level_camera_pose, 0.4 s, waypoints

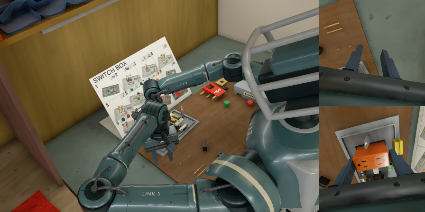R -110 890 899, 0 100 0, -75 0 67, 70. L -84 814 688, 0 100 0, -97 0 -24, 39. Base. Camera 957, -8 64 76, 99 12 0
R473722475500600500425500567070 L479703422500600500403500476039 B500500500

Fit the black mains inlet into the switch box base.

R473717475500600500425500567070 L479702418500600500403500475039
